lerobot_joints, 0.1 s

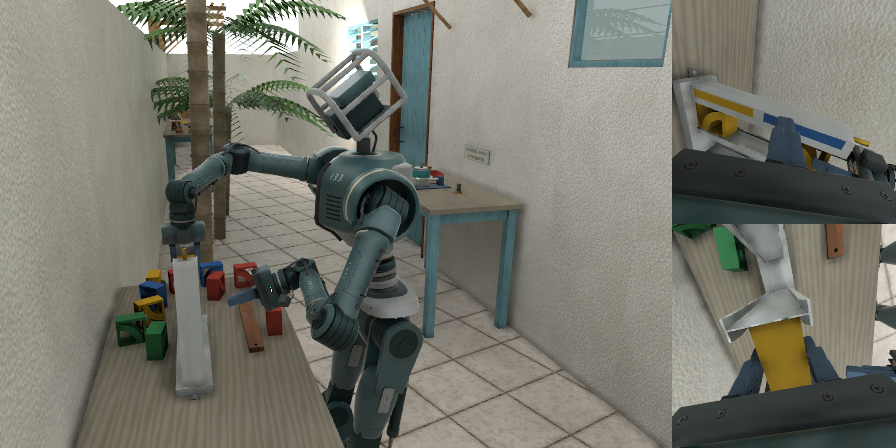R joints 101 16 -105 78 -77 81 149, 517 -49 348, 0 0 -100, -100 -1 0, 48. L joints 37 33 -88 129 -34 -90 -7, 406 64 280, 95 -8 -32, 31 -4 95, 0. Torso joints 493. Base. Camera 492 1413 865, -25 -93 -27, -96 26 0
{"right_j1.pos": 100.7, "right_j2.pos": 15.7, "right_j3.pos": -104.8, "right_j4.pos": 77.5, "right_j5.pos": -77.2, "right_j6.pos": 81.0, "right_j7.pos": 149.1, "right_grip.pos": 44, "left_j1.pos": 36.6, "left_j2.pos": 32.7, "left_j3.pos": -88.4, "left_j4.pos": 129.3, "left_j5.pos": -33.8, "left_j6.pos": -90.4, "left_j7.pos": -7.2, "left_grip.pos": 0, "t1.pos": 492.9, "forward.pos": 0.0, "left.pos": 0.0, "turn_left.pos": 0.0}

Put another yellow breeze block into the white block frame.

{"right_j1.pos": 99.4, "right_j2.pos": 16.2, "right_j3.pos": -105.4, "right_j4.pos": 78.2, "right_j5.pos": -78.0, "right_j6.pos": 79.3, "right_j7.pos": 149.4, "right_grip.pos": 34, "left_j1.pos": 37.3, "left_j2.pos": 21.3, "left_j3.pos": -87.7, "left_j4.pos": 123.4, "left_j5.pos": -34.0, "left_j6.pos": -95.8, "left_j7.pos": -10.2, "left_grip.pos": 0, "t1.pos": 490.6, "forward.pos": 0.0, "left.pos": -0.1, "turn_left.pos": 0.0}
